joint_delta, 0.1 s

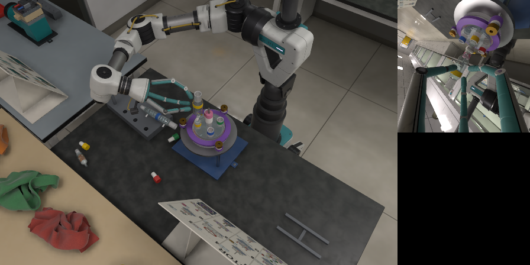R joints 90 44 -79 81 -29 99 -1, 468 -57 290, -66 66 -37, -71 -71 0, 30, tips 0 -26 199, 17 10 198, -17 10 198. Torso joints 225. Base. Camera 902 499 1130, -37 -43 -82, -74 68 -2

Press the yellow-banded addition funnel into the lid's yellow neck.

R530492510484514519525488t500505499i493496498m507496498
